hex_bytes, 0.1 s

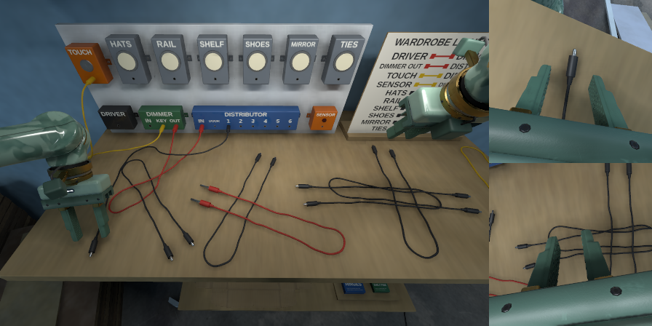R 313 266 351, -1 86 51, 100 1 0, 26. L -330 439 229, 7 88 -47, -99 -1 -15, 45. Base. Head 0 45. Camera 472, 0 71 71, 100 0 0

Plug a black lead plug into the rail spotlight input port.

800800800800800800C337E980E8528168217D0C4A800800800800800
